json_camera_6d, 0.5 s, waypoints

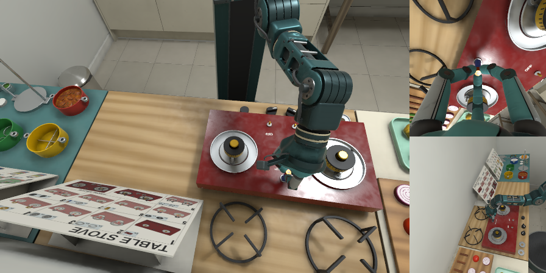R 214 90 548, 9 49 87, 23 -86 46, 8, tips 0 -12 152, 11 7 152, -10 6 152. Base. Camera 654, -8 -49 -87
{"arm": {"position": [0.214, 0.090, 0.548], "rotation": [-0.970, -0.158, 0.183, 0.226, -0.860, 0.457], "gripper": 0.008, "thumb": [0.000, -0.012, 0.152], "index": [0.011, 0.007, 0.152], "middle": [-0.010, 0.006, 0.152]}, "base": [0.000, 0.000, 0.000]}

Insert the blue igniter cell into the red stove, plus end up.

{"arm": {"position": [0.215, 0.096, 0.560], "rotation": [-0.971, -0.157, 0.180, 0.225, -0.855, 0.468], "gripper": 0.000, "thumb": [0.000, 0.000, 0.145], "index": [-0.005, -0.003, 0.143], "middle": [0.006, -0.004, 0.142]}, "base": [0.000, 0.000, 0.000]}
